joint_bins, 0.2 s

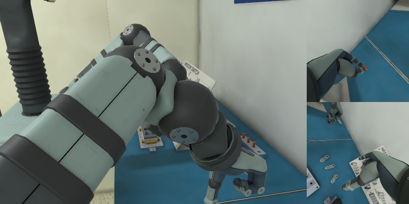R joints 163 66 59 127 74 -20 -46, 401 -258 233, 1 1 -100, 94 34 1, 60, tips 12 -10 103, 13 89 104, 5 37 63, -8 34 56. L joints 132 9 64 104 69 0 9, 509 33 132, 0 1 -100, -99 -12 0, 0, tips 13 -30 104, 14 -47 106, 5 -38 53, -9 -36 47. Torso joints 664. Base. Camera 248 -554 517, 11 93 -35, 99 -14 -6

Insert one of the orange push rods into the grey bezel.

128 128 128 129 128 129 128 189 128 128 128 128 128 128 128 128 128 128 128 128 138 122 134 148 123 124 144 0 128 128 128 128 128 128 128 128 128 128 128 128 129 128 128 128
